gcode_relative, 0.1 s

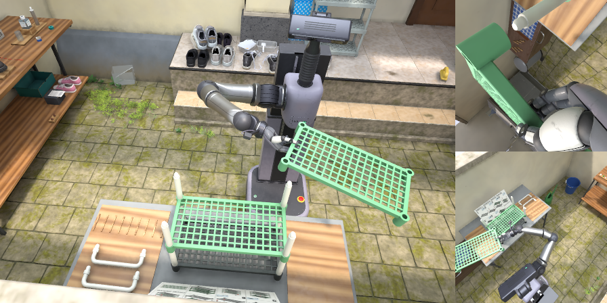R 470 -82 443, 31 84 44, 15 42 -90, 7, tips 14 40 102, 20 59 104, 5 60 104, -9 36 47. Base. Camera 1215 -275 1196, -67 -3 -74, -7 100 2

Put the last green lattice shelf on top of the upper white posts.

G91 G1 X-9.6 Y-20.9 Z2.7 A1.2 B-0.1 C3.4 S0.0
